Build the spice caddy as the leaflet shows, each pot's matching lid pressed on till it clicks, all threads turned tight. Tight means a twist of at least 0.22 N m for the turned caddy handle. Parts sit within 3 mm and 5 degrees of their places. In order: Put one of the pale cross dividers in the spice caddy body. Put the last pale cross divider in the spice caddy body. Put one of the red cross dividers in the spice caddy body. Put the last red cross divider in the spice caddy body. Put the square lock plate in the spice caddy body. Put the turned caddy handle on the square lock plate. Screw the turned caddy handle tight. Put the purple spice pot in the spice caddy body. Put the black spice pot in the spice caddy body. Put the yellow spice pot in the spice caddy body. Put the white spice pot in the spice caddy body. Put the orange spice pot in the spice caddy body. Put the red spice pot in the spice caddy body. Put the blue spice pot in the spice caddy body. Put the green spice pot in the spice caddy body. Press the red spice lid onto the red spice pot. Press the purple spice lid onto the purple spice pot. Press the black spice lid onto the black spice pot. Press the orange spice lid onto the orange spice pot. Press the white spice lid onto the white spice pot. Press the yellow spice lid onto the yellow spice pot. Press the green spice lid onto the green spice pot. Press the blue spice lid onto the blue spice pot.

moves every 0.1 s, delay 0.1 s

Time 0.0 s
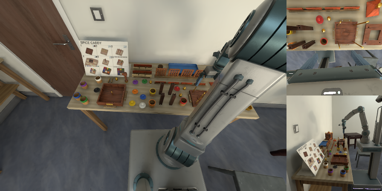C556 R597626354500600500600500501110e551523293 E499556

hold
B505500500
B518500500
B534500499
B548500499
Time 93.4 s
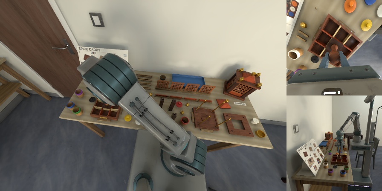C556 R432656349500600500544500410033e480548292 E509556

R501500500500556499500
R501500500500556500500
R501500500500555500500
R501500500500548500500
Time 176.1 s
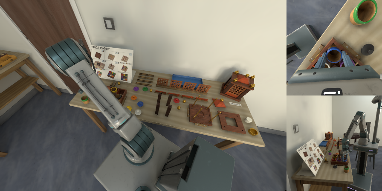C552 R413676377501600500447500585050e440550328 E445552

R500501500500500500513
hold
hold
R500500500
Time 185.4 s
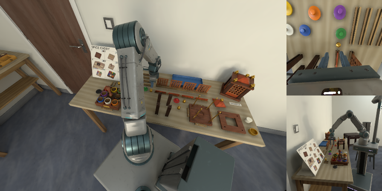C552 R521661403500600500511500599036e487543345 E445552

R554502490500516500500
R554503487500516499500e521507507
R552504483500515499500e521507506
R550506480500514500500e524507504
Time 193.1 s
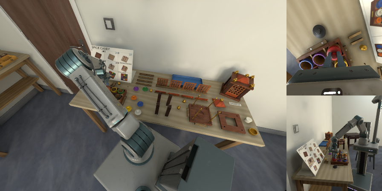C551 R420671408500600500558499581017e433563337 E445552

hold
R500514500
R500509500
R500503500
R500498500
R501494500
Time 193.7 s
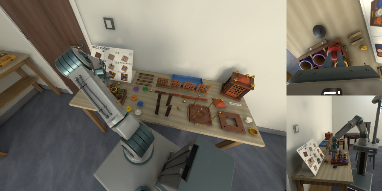C552 R421671407501600500558500581016e434562336 E445552

R501493500
hold
hold
hold
hold
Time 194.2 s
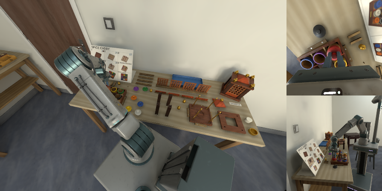C552 R421669407501600500558499581016e434561335 E445552

R500504499
R500508499
hold
R500502500500500500514
hold
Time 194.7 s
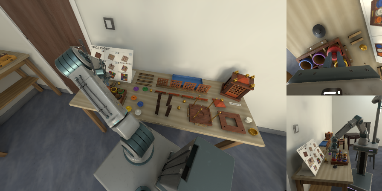C552 R421671407501600500558499581016e434562336 E445552

hold
hold
R500500500
R500495500
R501487500
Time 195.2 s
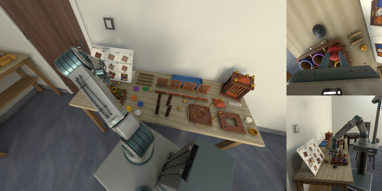C552 R421671407501600500558499581030e434562336 E445552

R506473501
R513464502
R528466504
R540475506
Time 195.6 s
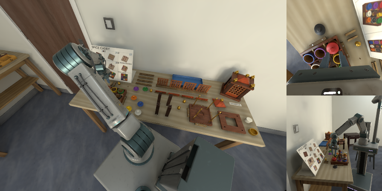C552 R424660408501600500558499581030e437557334 E445552

R549489507e519488504
R552501507500500500506
R553509507
R553511508
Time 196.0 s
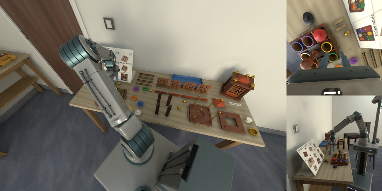C552 R445657410501600500558499581036e445551335 E445552

R553512508
R552514508
R551517507
R548521507
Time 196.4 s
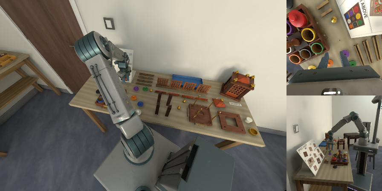C552 R466662413501600500558500581036e455551342 E445552

R541525506
R533528505e513515520
R520525503e507514515
R509518501e503510510
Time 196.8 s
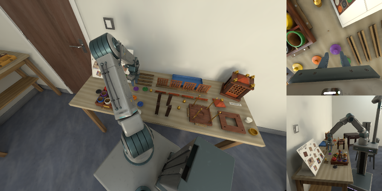C552 R482672415501600500558500581036e462555350 E445552

R502508500e501504504
Re500501501
R500500500
hold
R500502500
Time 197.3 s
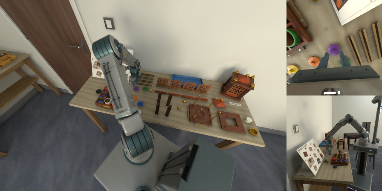C552 R483676416501600500558500581036e463558353 E445552

R500509499
R500517499
R500519500
R500515500
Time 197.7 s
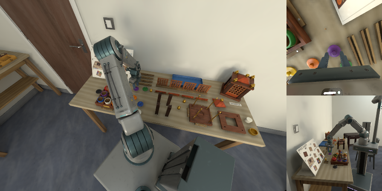C552 R483680415501600500558500581036e463560354 E445552

R500508500
R500503500500500500464
R499502500
hold
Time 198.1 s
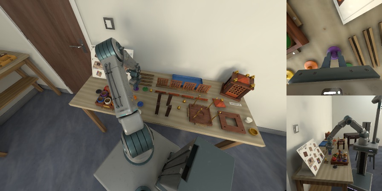C552 R483683415501600500558500581017e463562356 E445552

hold
R499495499
R498487500
R492473501
R484464502e490483482
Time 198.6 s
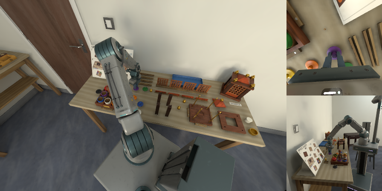C552 R483681415501600500558500581016e463561355 E445552

R472461503e484484480
R462465503e481488480
R454471504e480493482
R450478503e479498485
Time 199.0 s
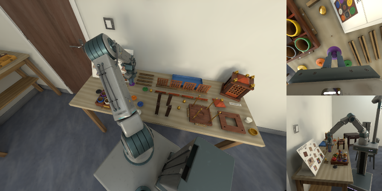C552 R473667417501600500558499581016e458555348 E445552

R447483501e478500486
R446487498e478502487
R446490494e479503486
R447491490e479502485
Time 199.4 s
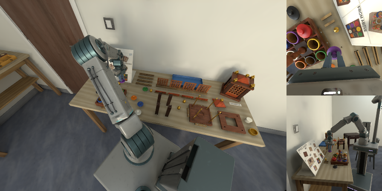C552 R451659417501600500558499581016e449554342 E445552

R449493483e480499482
R451495475e482496478
R457498466e484493474
R465501460e487490471
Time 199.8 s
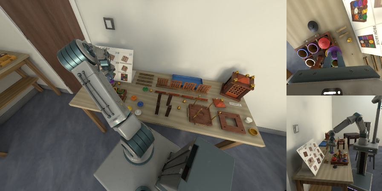C552 R430656411501600500558499581016e440554334 E445552

R474508459e489491474
R483516463
R491518476
R496515489
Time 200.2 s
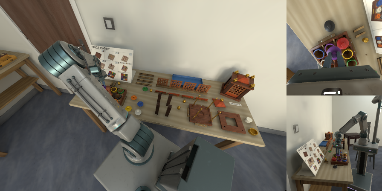C552 R419658397501600500558499581016e435551324 E445552

R499509497
hold
hold
hold
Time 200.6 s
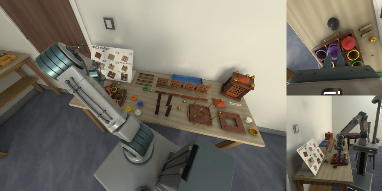C552 R417663392501600500558499581016e434552323 E445552

R500508501
R499515501
R499517501500500499500
R500513500
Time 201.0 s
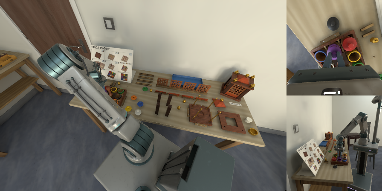C552 R417667392501600500558499581016e434553324 E445552

R501509500
R501507500
R500508500
R500511500
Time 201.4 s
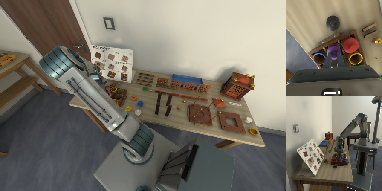C552 R417670392502600500558499581016e432555326 E445552

R500515500
R500517500
hold
hold
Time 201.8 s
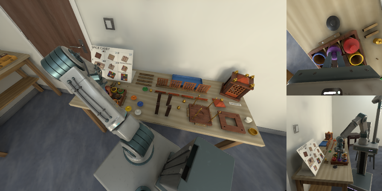C551 R416671393501600500558499581016e432556328 E445552

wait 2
R500509500
R500503500
R500498500
R500494500
